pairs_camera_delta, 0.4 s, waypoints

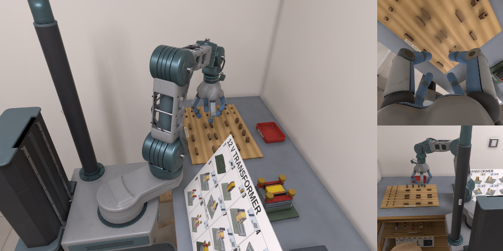R 85 -50 1054, -1 79 61, 16 60 -78, 60, tips 0 -39 158, 40 0 157, 0 39 157, -40 0 157. Base. Camera 764, 2 -80 -60

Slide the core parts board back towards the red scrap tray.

position x=-40 y=+8 z=-61 rotation rx=-0.5 ry=-0.3 rz=+0.3 grip=+1 thumb thumb_x=+0 thumb_y=+0 thumb_z=+0 index index_x=+0 index_y=+0 index_z=+0 middle middle_x=+0 middle_y=+0 middle_z=+0 ring ring_x=+0 ring_y=+0 ring_z=+0 | base forward=+0 left=+0 turn_left=+0.0
